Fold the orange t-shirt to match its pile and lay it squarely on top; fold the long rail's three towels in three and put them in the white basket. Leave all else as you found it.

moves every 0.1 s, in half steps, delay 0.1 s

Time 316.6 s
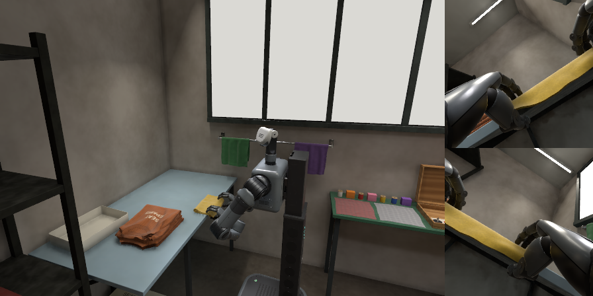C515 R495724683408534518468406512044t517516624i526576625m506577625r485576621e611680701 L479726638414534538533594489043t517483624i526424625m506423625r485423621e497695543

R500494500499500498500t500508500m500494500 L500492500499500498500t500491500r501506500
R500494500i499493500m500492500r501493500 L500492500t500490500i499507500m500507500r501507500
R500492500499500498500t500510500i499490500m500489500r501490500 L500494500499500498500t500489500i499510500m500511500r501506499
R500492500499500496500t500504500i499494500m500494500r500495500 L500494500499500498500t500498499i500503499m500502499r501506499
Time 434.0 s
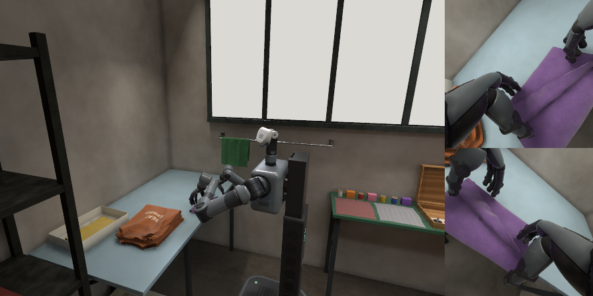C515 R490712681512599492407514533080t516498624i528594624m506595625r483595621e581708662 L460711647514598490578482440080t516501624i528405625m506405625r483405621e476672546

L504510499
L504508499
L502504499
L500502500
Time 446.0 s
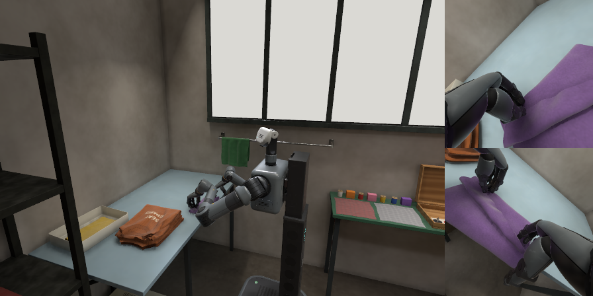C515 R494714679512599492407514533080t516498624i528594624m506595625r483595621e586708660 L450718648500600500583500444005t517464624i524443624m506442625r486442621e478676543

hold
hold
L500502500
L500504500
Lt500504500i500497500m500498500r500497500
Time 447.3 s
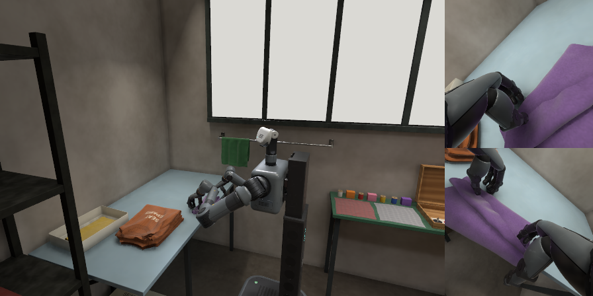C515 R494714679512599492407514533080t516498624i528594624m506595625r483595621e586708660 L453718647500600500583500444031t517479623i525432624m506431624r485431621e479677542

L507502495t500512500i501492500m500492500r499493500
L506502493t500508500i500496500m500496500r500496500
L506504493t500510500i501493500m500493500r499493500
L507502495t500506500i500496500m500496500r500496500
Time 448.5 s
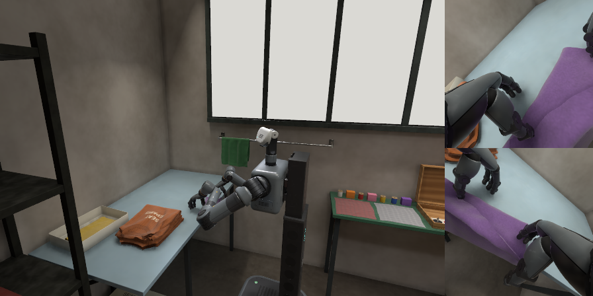C515 R494714679512599492407514533080t516498624i528594624m506595625r483595621e586708660 L457718644500600500583500444075t517502623i527411624m506411624r484411621e480678539

L507502495t500507499i501493500m500493500r499493500
L505502496t500503500i500497500m500497500r500497500
L505502496t500506499i501493500m500493500r499493500
L507502495t500502500i500498500m500497500r500497500
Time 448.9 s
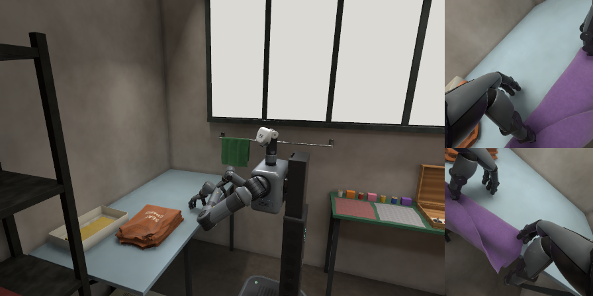C515 R494714679512599492407514533080t516498624i528594624m506595625r483595621e586708660 L458719643500600500583500444087t517508622i528405625m506405624r483405621e480679538

L507502495t500506499i500496501m500493501r499493500
L507502495t500501500i500499500m500498500r500498500
L507502495t500504498i501494499m500493500r499494500
L506502498t500503498i501495499m500494500r499494500
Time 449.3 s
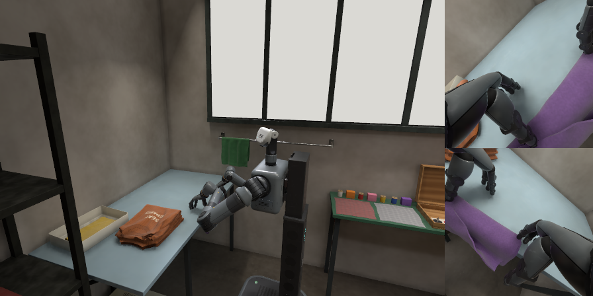C515 R494714679512599492407514533080t516498624i528594624m506595625r483595621e586708660 L459719642500600500583500444096t517513622i528400625m506399625r483399621e481679537

L504502499
Lt501500500m500498500r500498500
Lt501497501
Lt501494502i500499500
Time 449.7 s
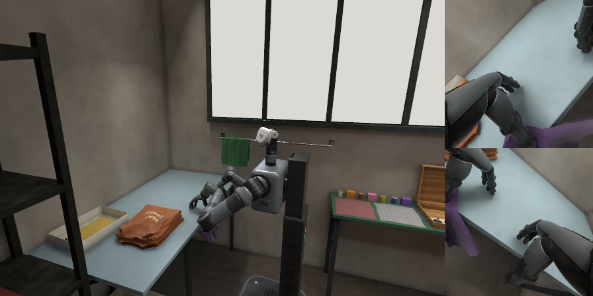C515 R494714679512599492407514533080t516498624i528594624m506595625r483595621e586708660 L460719641500600500583500444096t517516620i529395623m506393625r482393621e481679536

Lt500493502
Lt500493502
Lt500493502
Lt500495501
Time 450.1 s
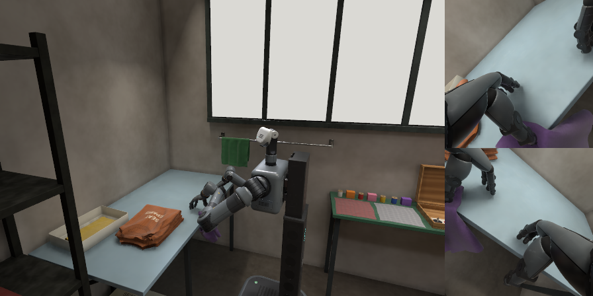C515 R494714679512599492407514533080t516498624i528594624m506595625r483595621e586708660 L460719641500600500583500444096t518511621i529394623m506393625r482393621e481679536

Lt500497501
Lt500498500
hold
hold
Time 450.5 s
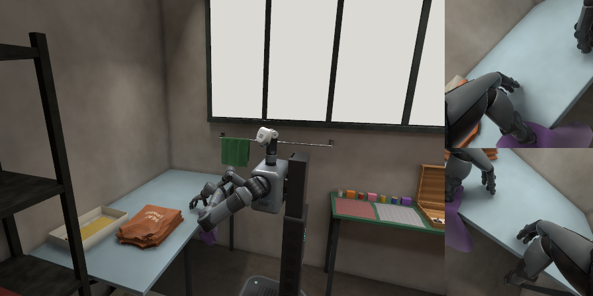C515 R494714679512599492407514533080t516498624i528594624m506595625r483595621e586708660 L460719641500600500583500444096t518510622i529394623m506393625r482393621e481679536

Lt499497501
hold
hold
hold
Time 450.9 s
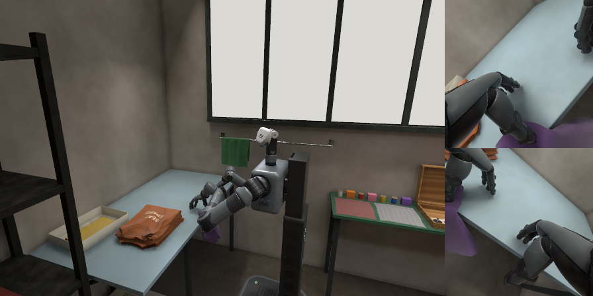C515 R494714679512599492407514533080t516498624i528594624m506595625r483595621e586708660 L460719641500600500583500444096t517510622i529394623m506393625r482393621e481679536

Lt499498500
hold
hold
hold
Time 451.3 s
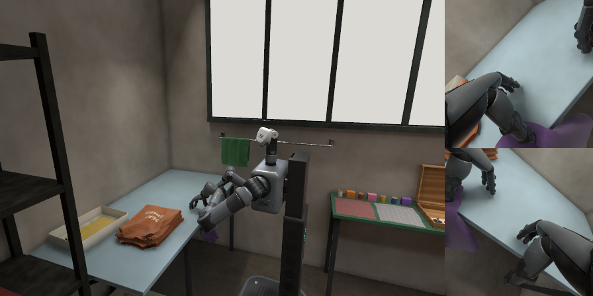C515 R494714679512599492407514533080t516498624i528594624m506595625r483595621e586708660 L460719641500600500583500444096t517509622i529394623m506393625r482393621e481679536

Lt500499500
hold
hold
hold
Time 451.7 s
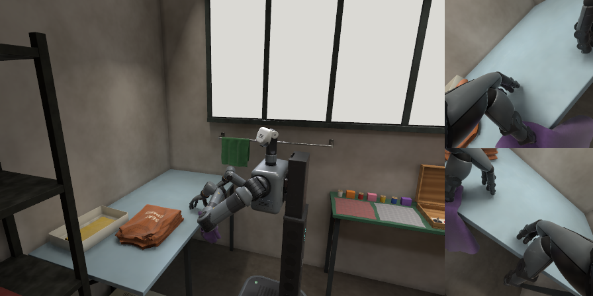C515 R494714679512599492407514533080t516498624i528594624m506595625r483595621e586708660 L460719641500600500583500444096t517510622i529394623m506393625r482393621e481679536

hold
hold
hold
hold
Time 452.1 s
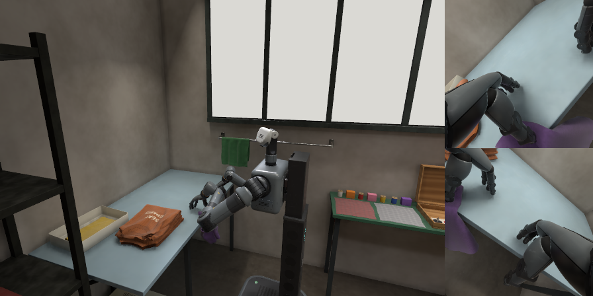C515 R494714679512599492407514533080t516498624i528594624m506595625r483595621e586708660 L460719641500600500583500444096t517510622i529394623m506393625r482393621e481679536

hold
hold
L500502500
L498502501501500502500
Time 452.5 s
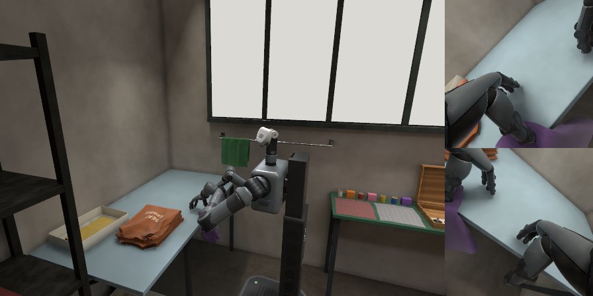C515 R494714679512599492407514533080t516498624i528594624m506595625r483595621e586708660 L460719641500600500583500444096t517510622i529394623m506393625r482393621e481679536

L494504502
L491504505501500502500
R500500500 L488502507501500504500
L486502508
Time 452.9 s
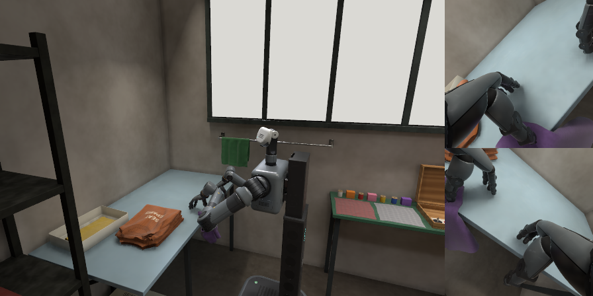C515 R494714679512599492407514533080t516498624i528594624m506595625r483595621e586708660 L459719642499600500583501444096t517510621i529394623m506393625r482393621e481679537

L486502508503500503500
L486502508503500503500
L486502508501500504500
L486504508501500504500
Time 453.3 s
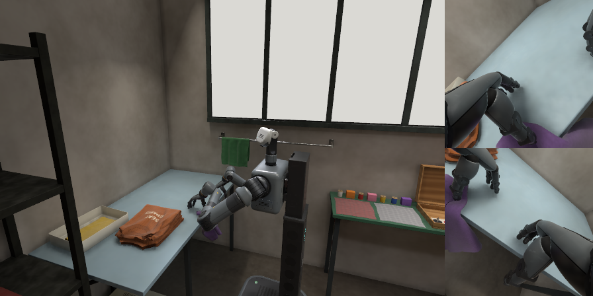C515 R494713679512599492407514533080t516498624i528594624m506595625r483595621e586708660 L456719644498600501583503444096t517510621i529394623m506393625r482393621e481679538

L488504507503500503500
L488502507503500503500
L488504507
L486504509501500504500
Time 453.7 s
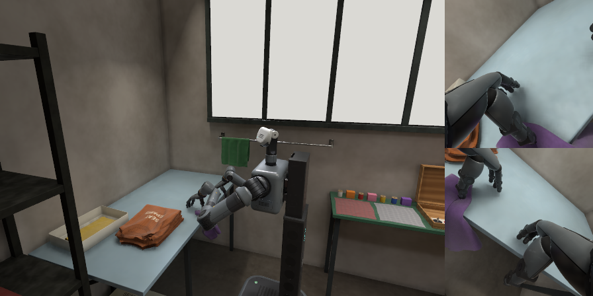C515 R494713679512599492407514533080t516498624i528594624m506595625r483595621e586708660 L454719645496600502583504444096t517510621i529394623m506393625r482393621e480679539

L486502509502500506500
L488502507504500505500
L488504507
L486504508503500503500
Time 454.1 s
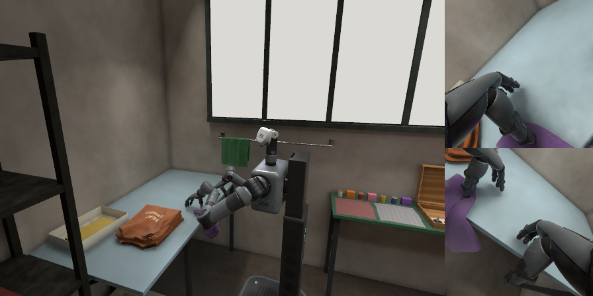C515 R494714679512599492407514533080t516498624i528594624m506595625r483595621e586708660 L451718647495600504583506444096t517511621i529394623m506393625r482393621e480678540

L486504508
L486502508502500506500
hold
L496504501
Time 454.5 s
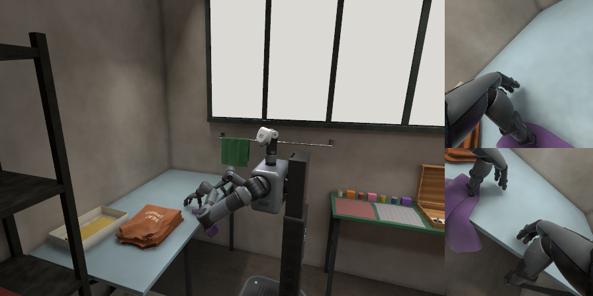C515 R494714679512599492407514533080t516498624i528594624m506595625r483595621e586708660 L449718649493600504582508444096t517510621i529394623m506393625r482393621e480678542

hold
hold
L498506501
hold
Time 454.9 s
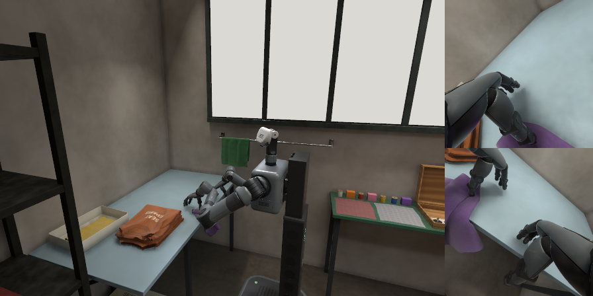C515 R494713679512599492407514533080t516498624i528594624m506595625r483595621e586708660 L449718649492600504582509444096t517510621i529394623m506393625r482393621e480678542

hold
Lt501498501
hold
hold
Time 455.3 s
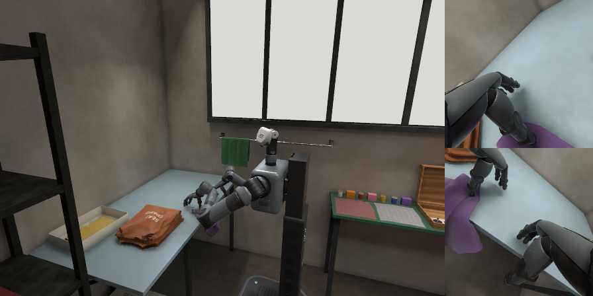C515 R494714679512599492407514533080t516498624i528594624m506595625r483595621e586708660 L449718649492600504582509444096t517511621i529394623m506393625r482393621e480678542

Lt501497501
hold
hold
hold
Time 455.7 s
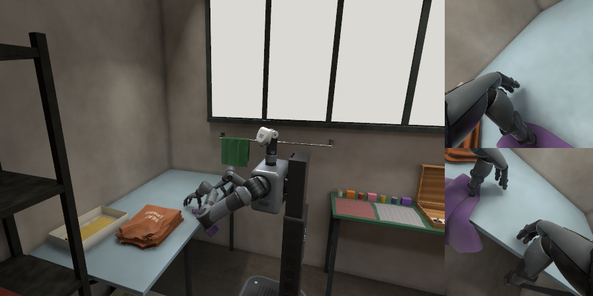C515 R494714679512599492407514533080t516498624i528594624m506595625r483595621e586708660 L448718649492600504582509444096t517511622i529394623m506393625r482393621e480678542

Lt500497500
hold
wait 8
Lt501498501
hold
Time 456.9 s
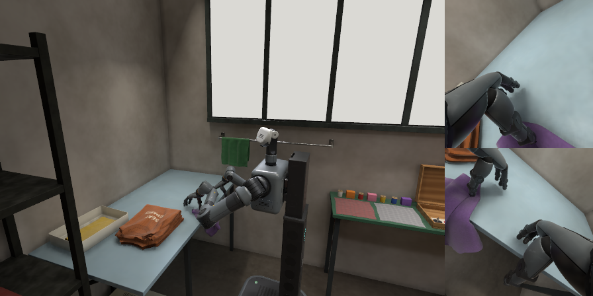C515 R494713679512599492407514533080t516498624i528594624m506595625r483595621e586708660 L449718649492600504582509444096t517510621i529394623m506393625r482393621e480678542

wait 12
Lt500498500
hold
hold
hold
Lt500497501
hold
hold
R502492506496502501500
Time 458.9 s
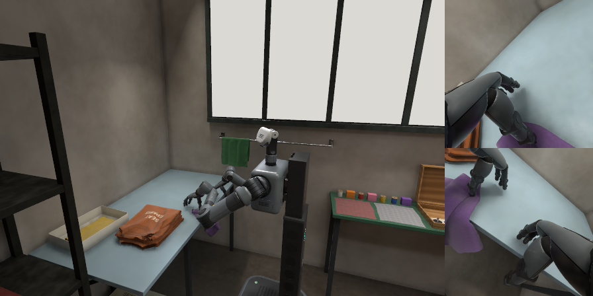C515 R494714679512599492407514533080t516498624i528594624m506595625r483595621e586708660 L448718649492600504582509444096t517511622i529394623m506393625r482393621e480678542

R505480513493508503500 Lt501497501
R506474517493512503500 Lt501498500
R506474517492512501500
R504482511494508500500
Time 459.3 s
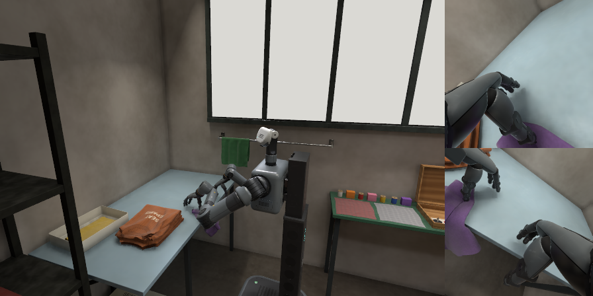C515 R495709682509599487409514538080t516498624i528594624m506595625r483595621e585708660 L448718649492600504582509444096t517510622i529394623m506393625r482393621e480678542

hold
hold
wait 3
R497502503
hold
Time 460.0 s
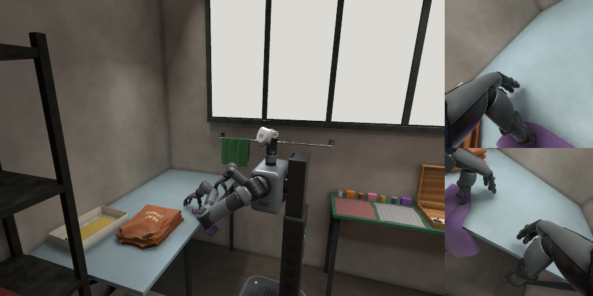C515 R496708683509598485410514540080t516498624i528594624m506595625r483595621e583708660 L449718649492600504582509444096t517510621i529394623m506393625r482393621e480678542

hold
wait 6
L496504501
L492504507
L485504512t500498501
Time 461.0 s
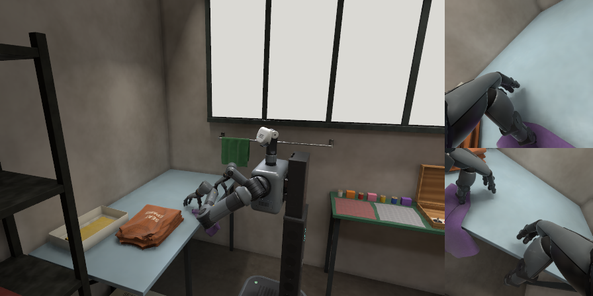C515 R495708683509598485410514540080t516498624i528594624m506595625r483595621e583708660 L448718649492600504582509444096t518510621i529394623m506393625r482393621e480678542

L482504515
L482504515
L480504516
L482502515
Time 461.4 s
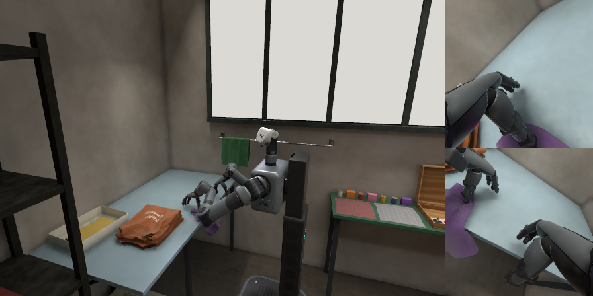C515 R495708683509598485410514540080t516498624i528594624m506595625r483595621e583708660 L445718652493600504582509444096t517513621i529394623m506393625r482393621e479677545

L482502515
L482504513
L482504513
L482504515
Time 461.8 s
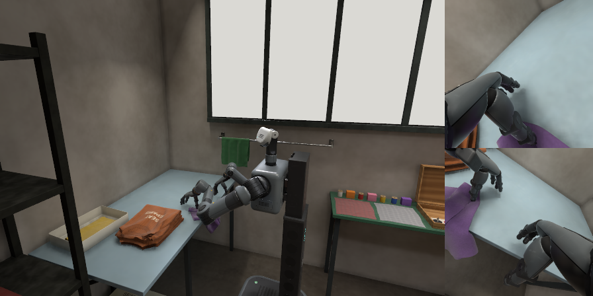C515 R495708683509598485410514540080t516498624i528594624m506595625r483595621e583708660 L442718655493600504582509444096t517511622i529394623m506393625r482393621e479676549

L480504516
L480504516
L482504515
L482504515
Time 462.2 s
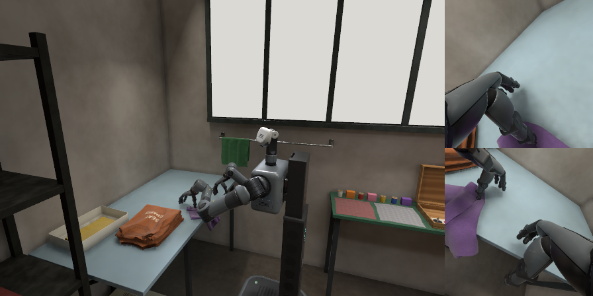C515 R495708683509598485410514540080t516498624i528594624m506595625r483595621e583708660 L438718658493600504582509444096t517511622i529394623m506393625r482393621e479675553

L482504515
L482504515
L482504513
L482504513
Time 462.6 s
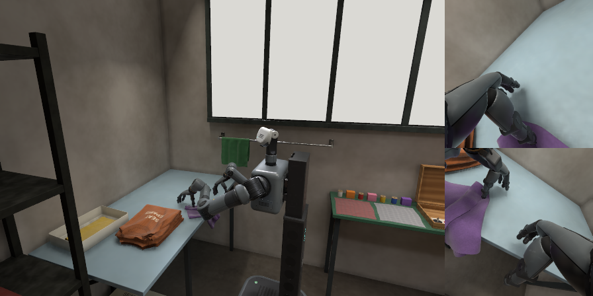C515 R495708683509598485410514540080t516498624i528594624m506595625r483595621e583708660 L434718661493600504582509444096t517511622i529394623m506393625r482393621e479674557

L482504515
L482504515
L482504515
L482504515
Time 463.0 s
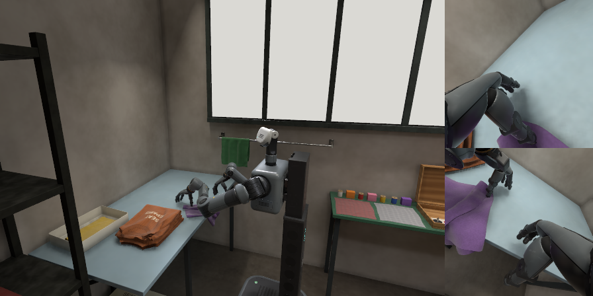C515 R495708683509598485410514540080t516498624i528594624m506595625r483595621e583708660 L431718664493600504582508444096t517511622i529394623m506393625r482393621e479672561

L482504515
L482504515
L482504515
L482504515
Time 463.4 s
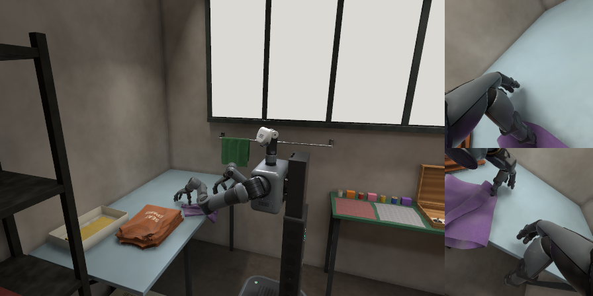C515 R495708683509598485410514540080t516498624i528594624m506595625r483595621e583708660 L427718667493600504582508444096t517510622i529394623m506393625r482393621e479670565

L482504515
L483504513
L490504508
Lt501498500
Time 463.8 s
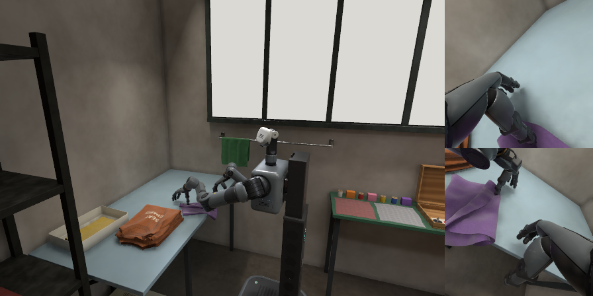C515 R495708683509598485410514540080t516498624i528594624m506595625r483595621e583708660 L423718670493600504582509444096t517510622i529394623m506393625r482393621e480668570

L498504501
hold
hold
Lt501498501
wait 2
Lt501498500
hold
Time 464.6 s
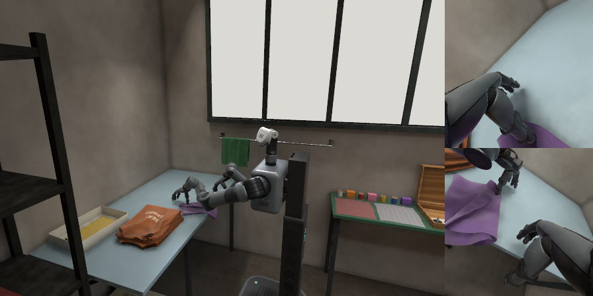C515 R495708683509598485410514540080t516498624i528594624m506595625r483595621e583708660 L423718671492600505582509444096t517510622i529394623m506393625r482393621e480668571

hold
Lt501498501
Lt501497501
Lt501497501
Lt501498501
Lt501498500
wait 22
Lt500499501
hold
hold
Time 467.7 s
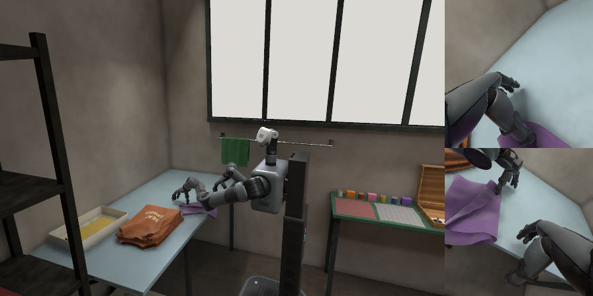C515 R495708683509598485410514540080t516498624i528594624m506595625r483595621e583708660 L423718671492600505582509444096t517510622i529394623m506393625r482393621e481668571

Lt500498500
hold
hold
Lt501498501
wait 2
Lt501498500
hold
R498500494
